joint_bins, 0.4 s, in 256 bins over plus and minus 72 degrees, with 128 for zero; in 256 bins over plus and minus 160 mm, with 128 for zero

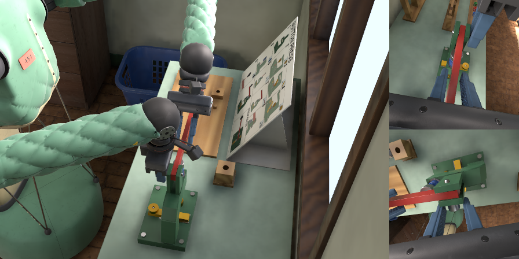R joints -38 116 46 109 117 -84 36, 680 -423 211, -1 14 -99, -1 -99 -14, 31. L joints 99 12 -87 95 -74 49 -10, 709 -319 213, 0 -71 -70, -100 1 0, 23. Torso joints 507. Base. Camera 870 -1140 1122, -11 69 -72, 98 19 3

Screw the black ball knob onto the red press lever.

135 122 128 133 124 126 129 71 132 132 129 132 128 130 134 53 128 128 128 128
